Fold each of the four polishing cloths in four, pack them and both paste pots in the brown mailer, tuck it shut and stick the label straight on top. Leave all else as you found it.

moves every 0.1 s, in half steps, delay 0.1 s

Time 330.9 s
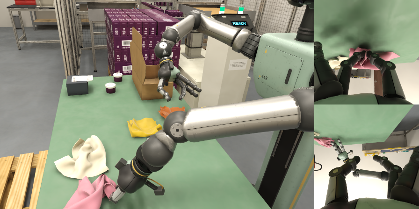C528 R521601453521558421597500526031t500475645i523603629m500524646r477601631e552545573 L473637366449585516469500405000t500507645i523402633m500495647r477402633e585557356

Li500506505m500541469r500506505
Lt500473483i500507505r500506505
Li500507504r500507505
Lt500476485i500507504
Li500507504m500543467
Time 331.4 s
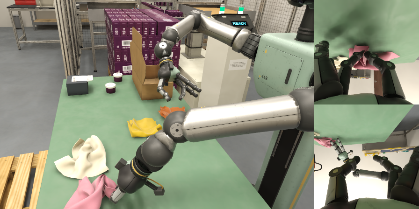C528 R520601453521558421597500526031t500475645i523603629m500524646r477601631e552545573 L473637366450585516469500405000t500504643i523411639m500493648r477410639e585557356

Li500507504r500503502
Li500507504r500503502
Li500507503
Lr500501500
hold
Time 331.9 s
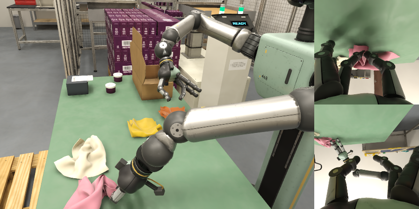C528 R521601453521558421597500526031t500475645i523603629m500524646r477601631e552545573 L473637366450585516469500405000t500503643i523422645m500492649r477414642e585557356

hold
Lr500503502
Lr500505503
Lr500504502
L506490500r500501500
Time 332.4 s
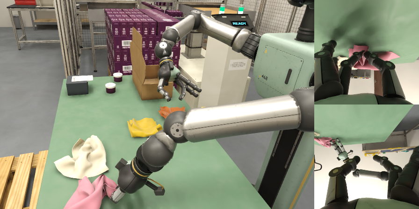C528 R521601452521558421597500526031t500475645i523603629m500524646r477601631e552545573 L473637366450585516469500405000t500503643i523423645m500492649r477418644e585557356

L511478500501502498500r500501500
L513466501499504497500r500502501
L514464501r500503501
L514464501499502497500r500503501
L515466500500504496500
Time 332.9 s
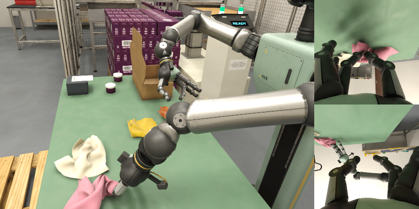C528 R521601452521558421597500526031t500475645i523603629m500524646r477601631e552545573 L476631366451586517467500406000t500503643i523423645m500492649r477421645e586553355

L511474500r500501500
hold
L504496500
hold
hold
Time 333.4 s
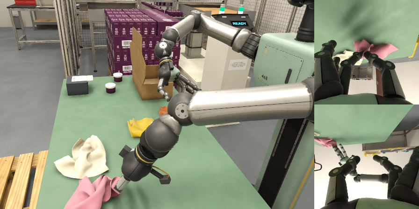C528 R521601452521558421597500526031t500475645i523603629m500524646r477601631e552545573 L477627366453587517466500406000t500503643i523423645m500492649r477422645e587550355

hold
L504486501500502500500
L506470502500504500500
L509454504498508499500
L513442505499510497500
L514438508499510497500
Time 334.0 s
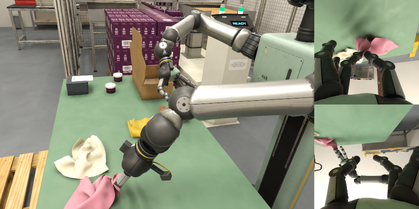C528 R521601452521558421597500526031t500475645i523603629m500524646r477601631e552545573 L478621366454587518463499407000t500503643i523423645m500492649r477422645e588547355

L516438509499510497500e503464514
L518440509501510498500e503462514
L518440509501510498500
L520442510499510497500
L520440510499512497500
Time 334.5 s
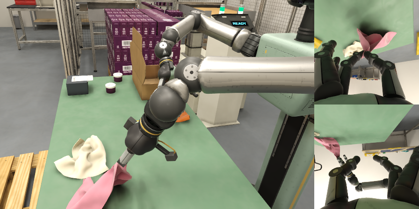C528 R521601453521558421597500526031t500475645i523603629m500524646r477601631e552545573 L482605368457588522454500411000t500503643i523423645m500492649r477422645e591537357

L522442511499514497500
L523444513500516500500
L526444515500516500500
L529446514501516498500
L528446516501516498500
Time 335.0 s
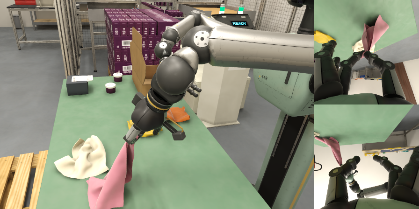C528 R521601453521558421597500526031t500475645i523603629m500524646r477601631e552545573 L487590372461588526443499418000t500503643i523423645m500492649r477422645e594528358

L529448518500516500500
L531448519498516499500
L533450520499516497500
L534452522501518498500
L537454521500518500500
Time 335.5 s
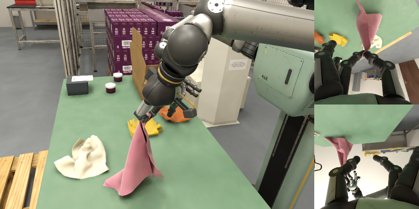C528 R521601452521558421597500526031t500475645i523603629m500524646r477601631e552545573 L495576377466589531431499428000t500503643i523423645m500492649r477422645e598520361

L539456522500516500500
L540456525501516498500
L542460525501520498500
L543464526498520499500
L543466526498520499500
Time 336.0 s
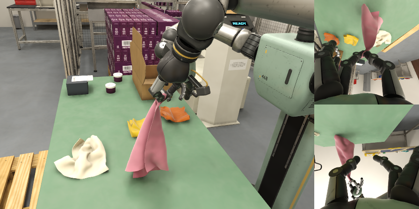C528 R521601452521558421597500526031t500475645i523603629m500524646r477601631e552545573 L505564383473589536420500440000t500503643i523423645m500492649r477422645e604512362

L545468529499520497500
L548470530499520497500
L548472530498520499500
L548474530500520500500
L548476530501520498500
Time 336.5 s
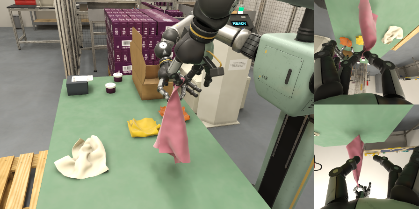C528 R521601453521558421597500526031t500475645i523603629m500524646r477601631e552545573 L517556391480590539410499456000t500503643i523423645m500492649r477422645e611506364

L549480533499520497500
L548482532498518499500
L539486526498514499500e522484504
L531490519500510500500
L518496509501506498500
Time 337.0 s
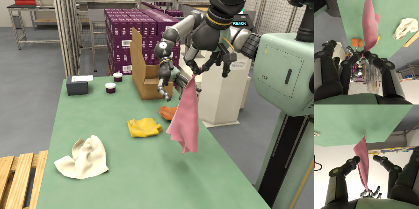C528 R521601453521558421597500526031t500475645i523603629m500524646r477601631e551545573 L530551400488591540404499473000t500503643i523423645m500492649r477422645e619501364

hold
hold
hold
L504498500
hold
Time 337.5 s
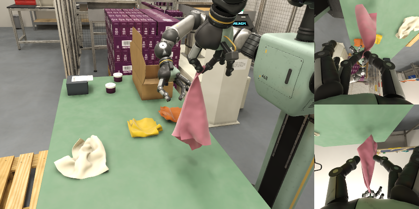C528 R520601452521558421597500526031t500475645i523603629m500524646r477601631e551545573 L531551400489591541403500474000t500503643i523423645m500492649r477422645e619500364

L504498500
L505498498
hold
hold
hold
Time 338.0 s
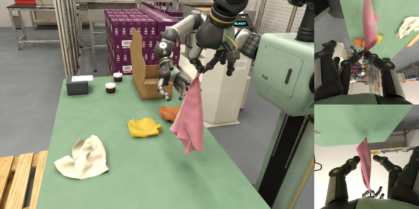C528 R521601453521558421597500526031t500475645i523603629m500524646r477601631e551545573 L532551400489591541403500474000t500503643i523423645m500492649r477422645e619500364

hold
hold
hold
hold
hold
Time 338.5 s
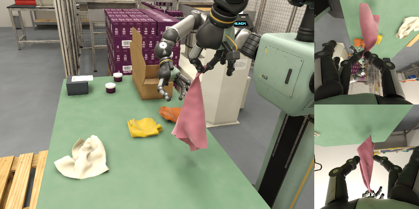C528 R521601453521558421597500526031t500475645i523603629m500524646r477601631e551545573 L532551400489591541403500474000t500503643i523423645m500492649r477422645e619500364

hold
hold
hold
hold
hold
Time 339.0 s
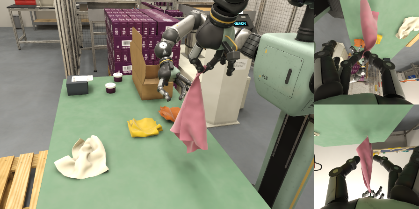C528 R521601453521558421597500526031t500475645i523603629m500524646r477601631e551545573 L532551400489591541403500474000t500503643i523423645m500492649r477422645e619500364

hold
hold
hold
hold
hold
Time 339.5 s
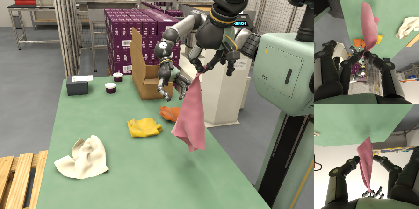C528 R521601453521558421597500526031t500475645i523603629m500524646r477601631e551545573 L532551400489591541403500474000t500503643i523423645m500492649r477422645e619500364

hold
hold
hold
hold
hold
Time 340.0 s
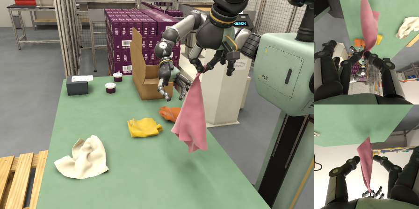C528 R521601453521558421597500526031t500475645i523603629m500524646r477601631e551545573 L532551400489591541403500474000t500503643i523423645m500492649r477422645e619500364

hold
hold
hold
hold
hold
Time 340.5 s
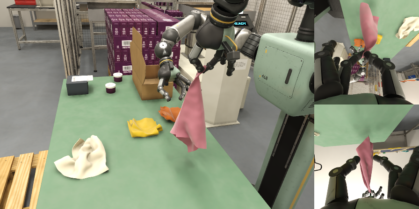C528 R521601453521558421597500526031t500475645i523603629m500524646r477601631e551545573 L532551400489591541403500474000t500503643i523423645m500492649r477422645e619500364

hold
hold
hold
hold
hold
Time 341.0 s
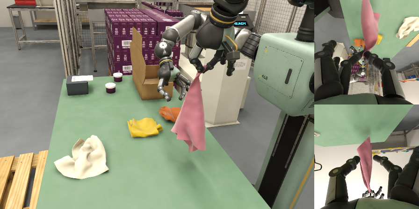C528 R521601453521558421597500526031t500475645i523603629m500524646r477601631e551545573 L532551400489591541403500474000t500503643i523423645m500492649r477422645e619500364

hold
hold
hold
hold
hold
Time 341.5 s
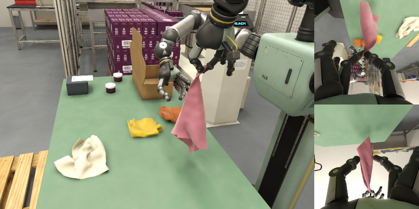C528 R521601453521558421597500526031t500475645i523603629m500524646r477601631e551545573 L532551400489591541403500474000t500503643i523423645m500492649r477422645e619500364

hold
hold
hold
hold
hold
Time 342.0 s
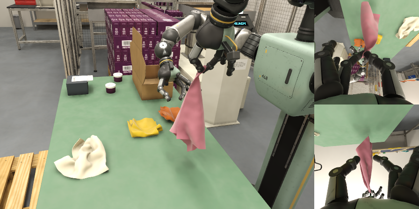C528 R521601453521558421597500526031t500475645i523603629m500524646r477601631e551545573 L532551400489591541403500474000t500503643i523423645m500492649r477422645e619500364

hold
hold
hold
hold
hold
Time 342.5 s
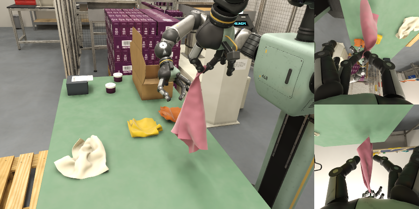C528 R521601453521558421597500526031t500475645i523603629m500524646r477601631e551545573 L532551400489591541403500474000t500503643i523423645m500492649r477422645e619500364

hold
hold
hold
hold
hold
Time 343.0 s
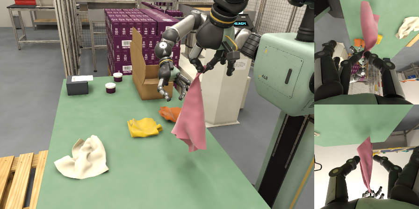C528 R521601453521558421597500526031t500475645i523603629m500524646r477601631e551545573 L532551400489591541403500474000t500503643i523423645m500492649r477422645e619500364

hold
hold
hold
hold
hold
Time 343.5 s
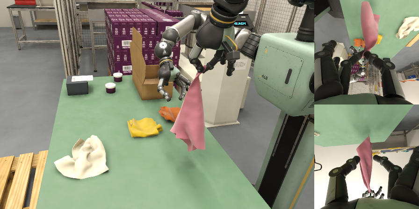C528 R521601453521558421597500526031t500475645i523603629m500524646r477601631e551545573 L532551400489591541403500474000t500503643i523423645m500492649r477422645e619500364

hold
hold
hold
hold
hold
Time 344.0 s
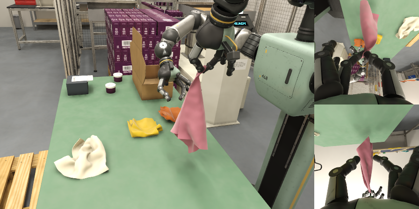C528 R521601453521558421597500526031t500475645i523603629m500524646r477601631e551545573 L532551400489591541403500474000t500503643i523423645m500492649r477422645e619500364

hold
hold
hold
hold
hold
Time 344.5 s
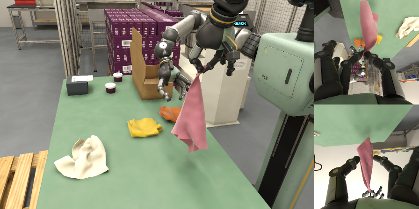C528 R521601453521558421597500526031t500475645i523603629m500524646r477601631e551545573 L532551400489591541403500474000t500503643i523423645m500492649r477422645e619500364

hold
hold
hold
hold
hold
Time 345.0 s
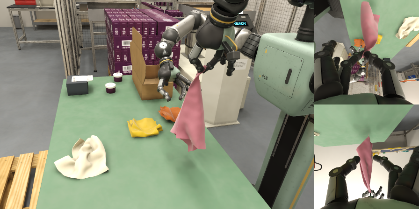C528 R521601453521558421597500526031t500475645i523603629m500524646r477601631e551545573 L532551400489591541403500474000t500503643i523423645m500492649r477422645e619500364

hold
hold
hold
hold
hold
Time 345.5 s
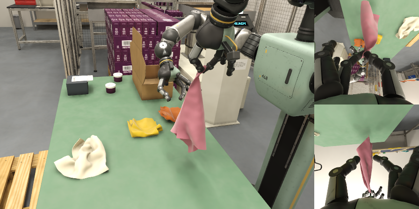C528 R521601453521558421597500526031t500475645i523603629m500524646r477601631e551545573 L532551400489591541403500474000t500503643i523423645m500492649r477422645e619500364

hold
hold
hold
hold
hold
hold
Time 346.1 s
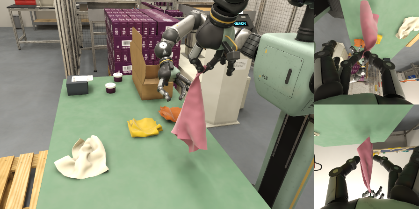C528 R521601453521558421597500526031t500475645i523603629m500524646r477601631e551545573 L532551400489591541403500474000t500503643i523423645m500492649r477422645e619500364

hold
hold
hold
hold
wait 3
L509498504496500500500
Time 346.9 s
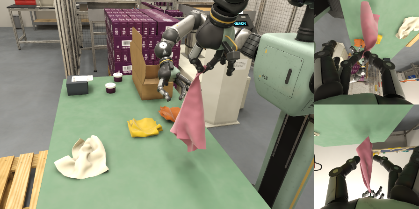C528 R521601453521558421597500526031t500475645i523603629m500524646r477601631e551545573 L532551400489591541403500474000t500503643i523423645m500492649r477422645e619500364

L514498508494500500500
L518498514490500498500
L522498515488502497500
L524498516486502497500
L524500516485500494500
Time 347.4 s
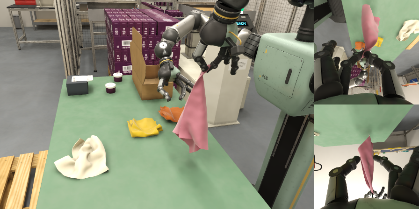C528 R521601453521558421597500526031t500475645i523603629m500524646r477601631e551545573 L535551403491594533403499475000t500503643i523423645m500492649r477422645e621498367

L524500516485500494500
L524498516486500497500
L525498514486500497500
L525498514486500497500
L524498516486500497500
